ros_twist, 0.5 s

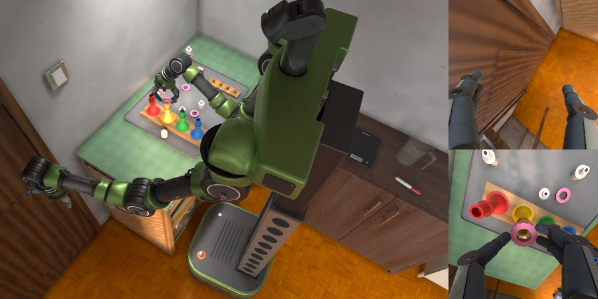R 546 -262 167, 0 1 -100, -91 -41 0, 40, tips 0 -29 145, 12 28 146, -12 28 146. L 707 354 145, 47 10 -88, -86 -18 -48, 126, tips 0 75 145, 12 -74 147, -12 -74 147. Base. Camera 4 596 1325, 14 -53 -84, -92 -39 9

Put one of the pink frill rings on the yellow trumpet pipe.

right_twist: {linear: {x: 0.002, y: -0.001, z: -0.020}, angular: {x: 0.00, y: 0.00, z: 0.00}}
right_gripper: {position: 0.025}
right_thumb: {thumb_x: 0.000, thumb_y: 0.000, thumb_z: 0.000}
right_index: {index_x: 0.000, index_y: 0.000, index_z: 0.000}
right_middle: {middle_x: 0.000, middle_y: 0.000, middle_z: 0.000}
left_twist: {linear: {x: 0.000, y: 0.000, z: 0.000}, angular: {x: 0.00, y: 0.00, z: 0.00}}
left_gripper: {position: 0.126}
left_thumb: {thumb_x: 0.000, thumb_y: 0.000, thumb_z: 0.000}
left_index: {index_x: 0.000, index_y: 0.000, index_z: 0.000}
left_middle: {middle_x: 0.000, middle_y: 0.000, middle_z: 0.000}
cmd_vel: {linear: {x: 0.000, y: 0.000}, angular: {z: 0.000}}
